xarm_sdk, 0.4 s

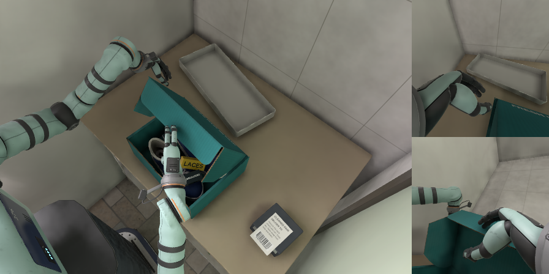R 470 25 287, 43 78 -45, 47 24 85, 59, tips 13 3 104, 18 75 106, 3 75 106. L 621 229 248, 20 -55 -81, -69 -67 28, 24, tips 13 -21 105, 18 -58 105, 4 -57 105. Base. Camera 292 -330 990, 33 36 -87, 75 -66 1
right.set_servo_cartesian([469.7, 25.3, 287.1, 118.1, -15.2, 143.2])
right.set_gripper_position(627)
right.move_thumb(12.6, 3.2, 104.3)
right.move_index(17.8, 75.0, 105.6)
right.move_middle(3.1, 75.5, 105.7)
left.set_servo_cartesian([621.4, 229.2, 248.5, 161.0, -31.0, -35.9])
left.set_gripper_position(249)
left.move_thumb(12.8, -21.3, 104.5)
left.move_index(17.8, -57.7, 105.0)
left.move_middle(3.6, -57.4, 105.4)
base.move(0.0, 0.0, 0.0)

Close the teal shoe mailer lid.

right.set_servo_cartesian([471.2, 25.3, 285.4, 118.5, -15.4, 143.1])
right.set_gripper_position(615)
right.move_thumb(12.6, 3.9, 104.3)
right.move_index(18.0, 75.0, 105.7)
right.move_middle(3.1, 71.8, 104.7)
left.set_servo_cartesian([623.1, 151.6, 265.6, 151.5, -18.2, -37.7])
left.set_gripper_position(245)
left.move_thumb(12.8, -21.4, 104.5)
base.move(0.1, 0.0, 0.0)
